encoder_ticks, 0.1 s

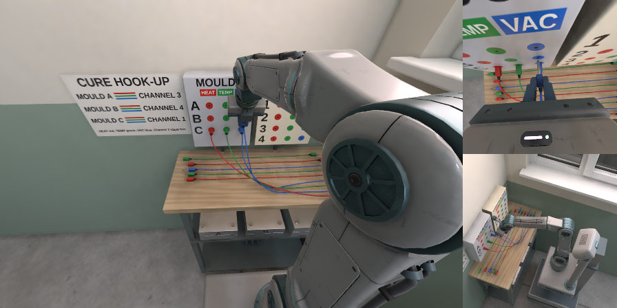R joints -1 -1 10 102 -7 52 15, 540 74 224, 47 0 -88, -1 -100 0, 13. Torso joints 319. Base. Camera 8 145 539, 76 -4 -65, -6 -100 0
2040,2035,2167,3208,1971,2635,2216,13,319,0,0,2048

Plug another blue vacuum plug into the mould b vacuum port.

2041,2065,2166,3174,1968,2647,2216,0,319,0,0,2048
